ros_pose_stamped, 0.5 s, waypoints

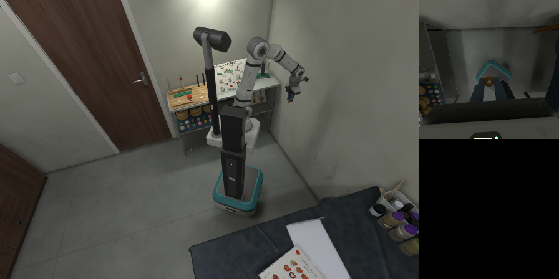R 309 -296 1122, 0 0 -100, -76 -65 0, 21. Base. Camera -942 -253 2014, 59 32 -74, 37 -92 -11
pose: {position: {x: 0.3086, y: -0.2960, z: 1.1217}, orientation: {x: -0.908, y: 0.419, z: 0.000, w: 0.000}}
gripper: {position: 0.0212}
base: {forward: 0.0000, left: 0.0000, turn_left: 0.000}

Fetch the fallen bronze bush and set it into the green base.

pose: {position: {x: 0.3082, y: -0.2961, z: 1.1219}, orientation: {x: -0.908, y: 0.418, z: 0.001, w: -0.001}}
gripper: {position: 0.0004}
base: {forward: 0.1074, left: 0.0090, turn_left: 0.164}
